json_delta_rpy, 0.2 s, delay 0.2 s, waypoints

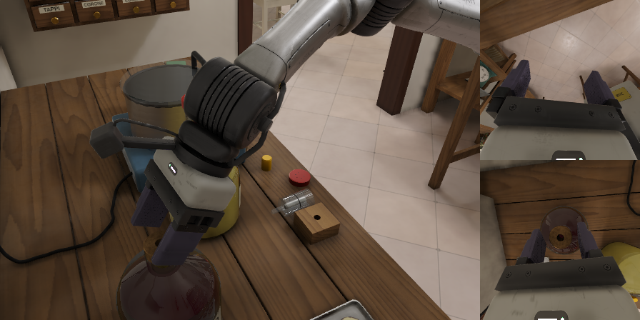R 738 -485 208, 53 -19 -83, -33 -94 0, 56. L 520 -2 348, 0 -4 -100, -79 -61 3, 94. Camera 918 -219 555, -61 -50 -61, -63 78 0

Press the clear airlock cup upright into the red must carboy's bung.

{"right": {"position": {"x": -50.5, "y": 3.3, "z": 32.6}, "rotation": {"roll": 0.8, "pitch": 2.9, "yaw": 9.6}, "grip": 0.30}, "left": {"position": {"x": -0.2, "y": -0.6, "z": -0.1}, "rotation": {"roll": 0.0, "pitch": 0.0, "yaw": 0.3}}}
